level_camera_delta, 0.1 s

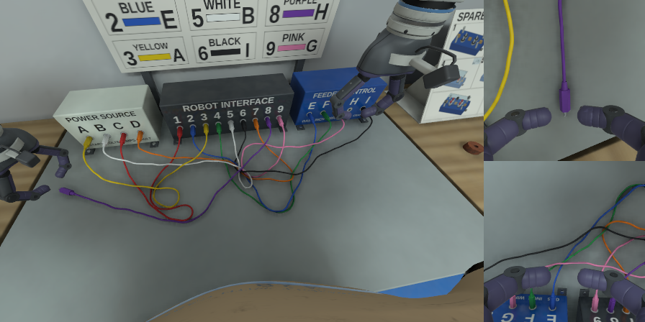R 221 239 284, 0 100 0, -98 -1 -18, 23, tips 0 -20 130, 0 19 131. L -421 364 207, 0 100 0, -29 0 -96, 22, tips 0 20 130, 0 -19 131. Base. Camera 414, 0 80 60, 100 0 0

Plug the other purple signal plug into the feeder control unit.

R500500500500500500501t500500500i500501500 L500502500500500500501t500501500i500500500 B500500500
